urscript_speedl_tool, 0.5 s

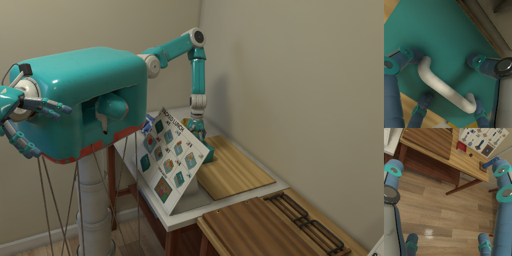R -278 350 607, 77 63 10, 10 5 -99, 126, tips 0 -73 123, 72 0 123, 0 72 123, -72 0 123. L 79 786 1388, 0 100 2, -87 1 -49, 66, tips 0 40 123, 47 0 122, 0 -40 123, -54 0 124. Base. Camera 879, 4 46 89, 100 -9 0

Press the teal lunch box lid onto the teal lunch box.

speedl(in_tool([0.000, 0.000, 0.000, 0.00, 0.00, 0.00]), a=5) # right
rq_move(0) # right
set_thumb([0.000, 0.000, 0.000]) # right
set_index([0.000, 0.000, 0.000]) # right
set_middle([0.000, 0.000, 0.000]) # right
set_ring([0.000, 0.000, 0.000]) # right
speedl(in_tool([0.000, -0.001, -0.031, 0.00, 0.00, 0.00]), a=5) # left
rq_move(122) # left
set_thumb([0.000, 0.000, 0.000]) # left
set_index([0.002, 0.000, 0.002]) # left
set_middle([0.000, 0.000, 0.000]) # left
set_ring([0.000, 0.000, 0.000]) # left
set_base([0.000, 0.000, 0.000])
